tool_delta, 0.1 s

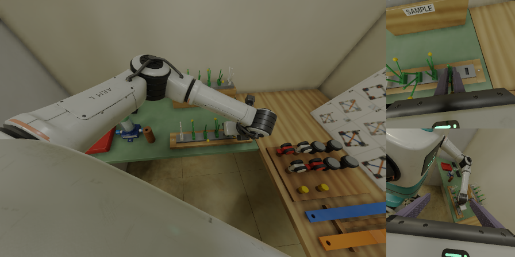R 258 114 26, -66 57 49, 30 -39 87, 128. L 166 473 363, -5 84 54, 100 0 9, 13. Base. Head 24 51. Camera 530, 0 78 62, 100 0 0

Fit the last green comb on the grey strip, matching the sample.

L497500504500500500487 B500500500
